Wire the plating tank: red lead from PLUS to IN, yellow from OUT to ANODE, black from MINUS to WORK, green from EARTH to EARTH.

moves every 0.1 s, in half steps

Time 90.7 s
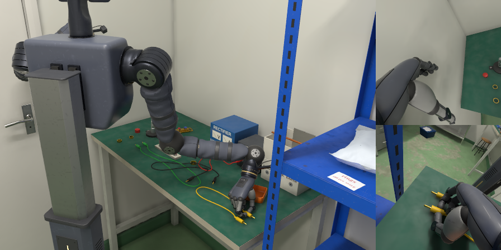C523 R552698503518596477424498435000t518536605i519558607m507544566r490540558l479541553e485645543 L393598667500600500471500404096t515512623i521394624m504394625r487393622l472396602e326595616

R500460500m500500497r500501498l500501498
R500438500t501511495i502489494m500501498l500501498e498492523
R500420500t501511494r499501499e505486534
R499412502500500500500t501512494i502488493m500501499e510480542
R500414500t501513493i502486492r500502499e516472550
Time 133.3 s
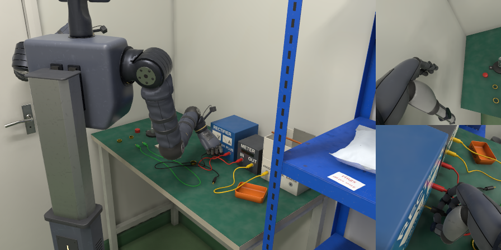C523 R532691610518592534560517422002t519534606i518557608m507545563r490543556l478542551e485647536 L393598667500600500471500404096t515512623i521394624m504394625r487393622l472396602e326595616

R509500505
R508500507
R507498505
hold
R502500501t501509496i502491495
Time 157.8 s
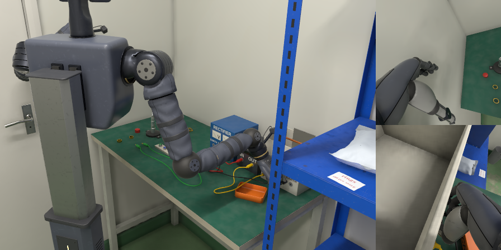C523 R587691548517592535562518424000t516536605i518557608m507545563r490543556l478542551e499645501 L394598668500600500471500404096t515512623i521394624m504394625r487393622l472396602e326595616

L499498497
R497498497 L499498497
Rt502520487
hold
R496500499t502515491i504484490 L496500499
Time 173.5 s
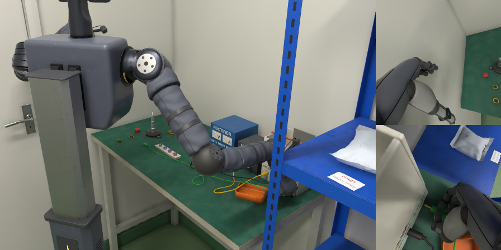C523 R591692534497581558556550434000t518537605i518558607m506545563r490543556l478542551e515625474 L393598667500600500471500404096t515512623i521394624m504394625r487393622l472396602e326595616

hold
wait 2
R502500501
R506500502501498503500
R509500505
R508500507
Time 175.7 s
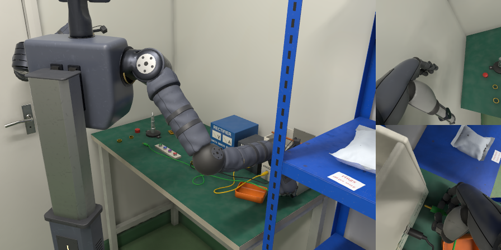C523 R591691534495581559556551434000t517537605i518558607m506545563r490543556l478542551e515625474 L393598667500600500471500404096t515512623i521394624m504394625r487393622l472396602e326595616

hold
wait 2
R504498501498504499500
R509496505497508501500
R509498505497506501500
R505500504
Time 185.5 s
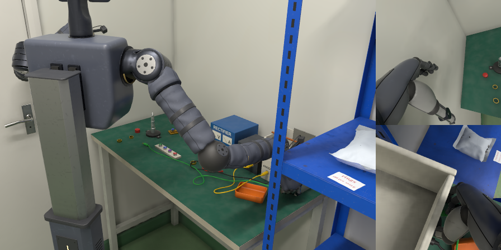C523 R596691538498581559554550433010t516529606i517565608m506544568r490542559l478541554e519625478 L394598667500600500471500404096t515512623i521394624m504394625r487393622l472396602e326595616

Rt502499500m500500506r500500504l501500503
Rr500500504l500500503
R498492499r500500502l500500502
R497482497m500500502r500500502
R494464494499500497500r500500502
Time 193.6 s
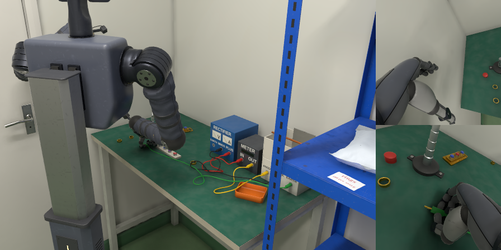C523 R447700641479596519568500573000t518535605i519557606m506544572r490540564l479539557e486643547 L393598667500600500471500404096t515512623i521394624m504394625r487393622l472396602e326595616

R500492500t501509497i502491497m500500497r500500497l501501497
R502484501t500507497i501493497m500500497r500500497
R503472499t500505498i500495498m500500497r500500497l500500498
R505444487m500500497r500500497l500500498
R512422472i501494497m500500497l500500498e533500484
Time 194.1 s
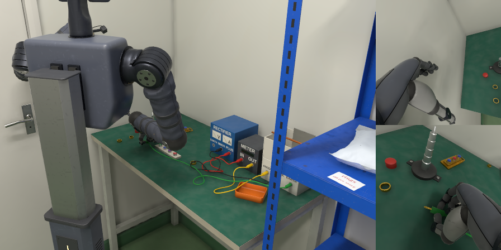C523 R448692640479596519568500573001t518535606i518557608m506544567r490540559l479540554e488643546 L393598667500600500471500404096t515512623i521394624m504394625r487393622l472396602e326595616

R523424447t501506497m500500497r500501498l500501498e548500468
R532438424t501508496i502492496m500500497
R536450411t501510495i502490495m500501498r500501499
R538458407t501511494i502489493r499501499l500501499
R536464411t502513494i502488493m500501499
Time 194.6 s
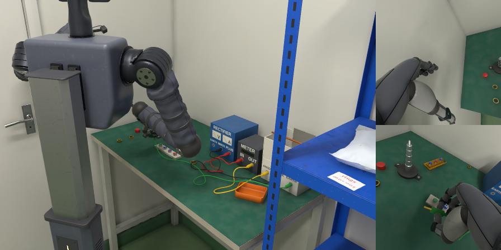C523 R456675620479596520568500573001t518535606i519556608m506544563r490541557l479541552e502643532 L394598667500600500471500404096t515512623i521394624m504394625r487393622l472396602e326595616

R534468419t502514492i503487492r499501499e551488440
R526476439r500501499
R516486461t502515492i503486492r500502499
R509494482t502513493i503487493
Rt501509496i502491496
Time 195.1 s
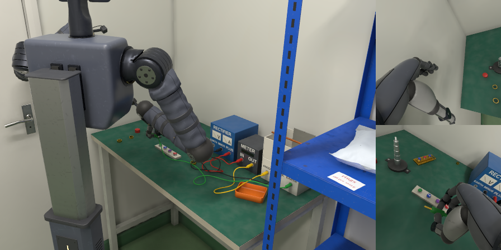C523 R462670606479596520568500573001t518535606i519556608m506545562r490543556l478542551e510641521 L394598667500600500471500404096t515512623i521394624m504394625r487393622l472396602e326595616

Rt500507497i501493497
hold
Rt501507497
R506496494500504500500
R518492485499512502500
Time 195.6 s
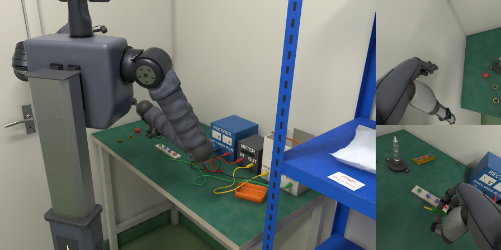C523 R463669606479596520569500572001t518534606i518557608m506545562r490543556l478542551e510641520 L393598667500600500471500404096t515512623i521394624m504394625r487393622l472396602e326595616

R538484471499524502500
R559474455499538504500
R571470451499546504500e510494461
R577472458499550504500t501509496i502491495e507494469
R576478472500554506500t501510495i502490494e499500480
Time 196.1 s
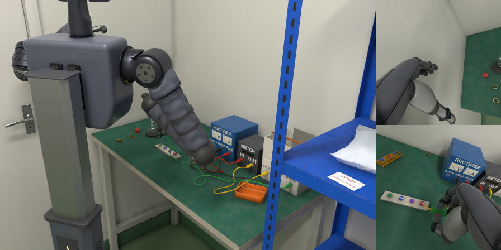C523 R479663595483595526590504544001t518534606i518557608m506545562r490543556l478542551e512640511 L394597667500600500471500404096t515512623i521394624m504394625r487393622l472396602e326595616

R573486486500554506500t501512494i502489493
R569494504501554504500t502513493i503487492
R565504519501554504500t502515492i503486491
R560512528501554504500
R556520533501554503500t502514492i503487492e471514545
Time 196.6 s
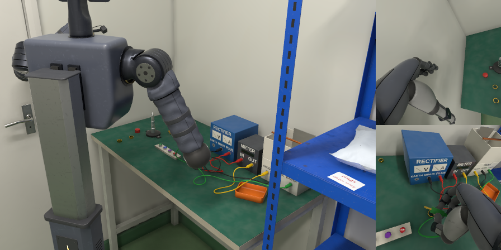C523 R498662597493594533599509494001t518535606i519556608m506545562r490543556l478542551e506643514 L393598667500600500471500404096t515512623i521394624m504394625r487393622l472396602e326595616

R550530537503554503500t502512493i502488493e470512549
R545542540503552503500t501511495i502490494
R537552539504552501500t501509496i501491495
R528558534504552501500t501511495i500489494
R517562523506548502500t502513493i503488493
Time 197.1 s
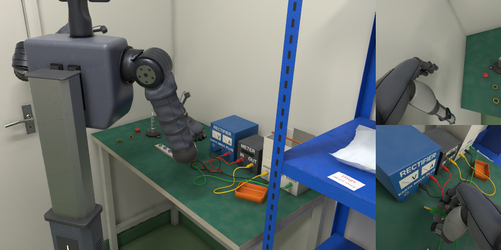C523 R510674608508593535583513446001t518535606i518556608m506545562r490543556l478542551e495646528 L393598667500600500471500404096t515512623i521394624m504394625r487393622l472396602e326595616

R509562516506544502500t502514492i503487492
R508554513506536502500t502515492i503486491e470502530
R512542515504528501500e484498528
R512526513504518501500
R511510510502508501500
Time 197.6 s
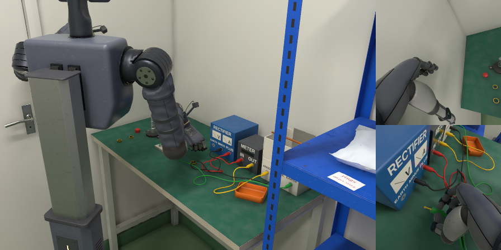C523 R513688612517592535563517424001t518535606i519556608m506545562r490543556l478542551e488646535 L393598667500600500471500404096t515512623i521394624m504394625r487393622l472396602e326595616

R507502505t502513493i502488492
Rt501508496i501492495
Rt501507497i500493497
R500498500
hold
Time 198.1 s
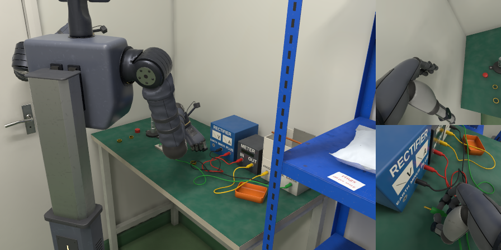C523 R514688613517592535562517423001t518535606i518557609m506545562r490543556l478542551e488646536 L393598667500600500471500404096t515512623i521394624m504394625r487393622l472396602e326595616

R503500503
R507504505500502500500
R514508507500504500500
R522514514499506502500
R527516518499506502500
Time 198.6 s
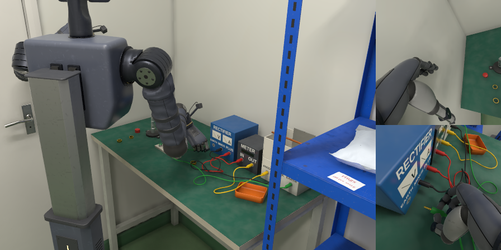C523 R517690615518592534560517422001t518534606i518557609m506545562r490543556l478542551e488645539 L393598667500600500471500404096t515512623i521394624m504394625r487393622l472396602e326595616

R527510520499504502500
R522504516
R516502510500502500500
R509500505i502492495
hold
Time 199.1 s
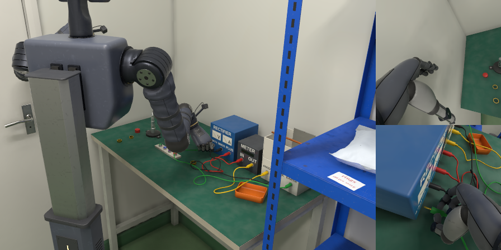C523 R522691619518592533557518420001t518534606i518557608m506545562r490543556l478542551e490643544 L393598667500600500471500404096t515512623i521394624m504394625r487393622l472396602e326595616

hold
hold
R503500499
R504502499501502498500
R504502501
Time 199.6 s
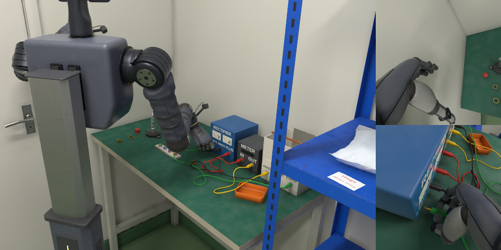C523 R523692619519592533557517420001t518534606i519556608m506545562r490543556l478542551e490643544 L393598667500600500471500404096t515512623i521394624m504394625r487393622l472396602e326595616

R503500503
R505500504
R507500505
R509498505
R508498507
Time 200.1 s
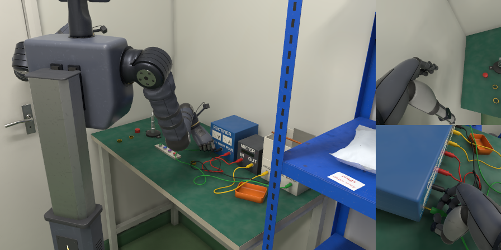C523 R524692620519592533557517420001t518534606i519556608m506545562r490543556l478542551e490643545 L393598667500600500471500404096t515512623i521394624m504394625r487393622l472396602e326595616

hold
Rt501509496i501491495
Rt501510495i501490494
Rt502512494i502488493
R504500501t502513493i503487492
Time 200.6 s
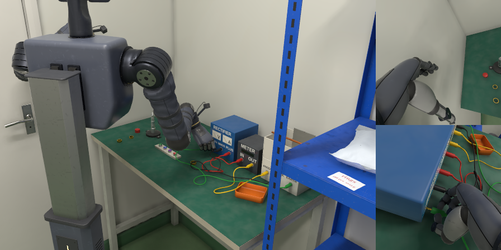C523 R525691620519592534557517420001t517535606i519556608m506545562r490543556l478542551e491642546 L393598667500600500471500404096t515512623i521394624m504394625r487393622l472396602e326595616

R504498501500496500500t503517491i504483490
R505498504500492500500t503520489i504481488
R510498508500498500500t504522487i505480486
R515496512500508500500t504522485i505479484
R519496518497516501500
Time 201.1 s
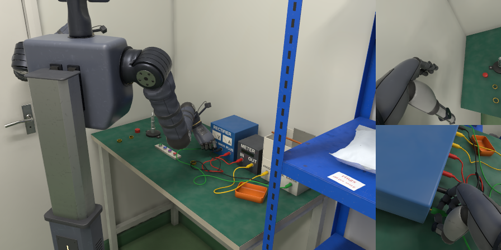C523 R526691621519593533556517419000t516535606i519556608m506545562r490543556l478542551e491642547 L393597667500600500471500404096t515512623i521394624m504394625r487393622l472396602e326595616

R521500518497522503500
R525498520499524502500
R527500520499522502500
R527500518499516502500
R526500518500510500500
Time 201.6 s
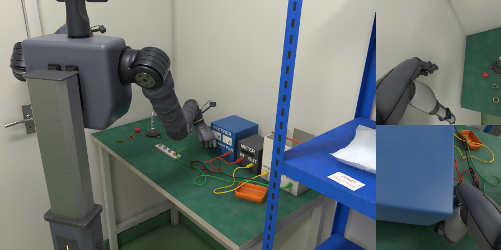C523 R528691623522594527540516410000t512536605i519556608m506545562r490543556l478542551e490637557 L392597666500600500471500404096t515512623i521394624m504394625r487393622l472396602e326595616

R524500517500506500500
Rt509521487i505479485
hold
R522500514
R522500514
R526500518500504500500
